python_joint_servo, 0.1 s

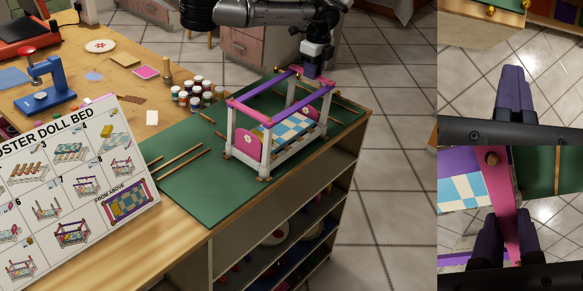R joints 89 8 -95 75 90 -85 -122, 574 26 212, 0 0 -100, -14 99 0, 19. L joints 86 97 -102 124 119 -67 -63, 299 384 201, -9 -60 -79, -97 -12 21, 0. Torso joints 409. Base. Camera 1293 -849 817, -63 46 -63, 59 81 1
right.servo_j([1.551, 0.145, -1.664, 1.301, 1.578, -1.476, -2.129])
right.gripper.move(0.019)
left.servo_j([1.495, 1.696, -1.786, 2.171, 2.086, -1.170, -1.107])
left.gripper.move(0.000)
torso.move(0.409)
base.move(0.000, 0.000, 0.000)

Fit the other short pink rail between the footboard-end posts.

right.servo_j([1.544, 0.148, -1.665, 1.305, 1.569, -1.464, -2.127])
right.gripper.move(0.033)
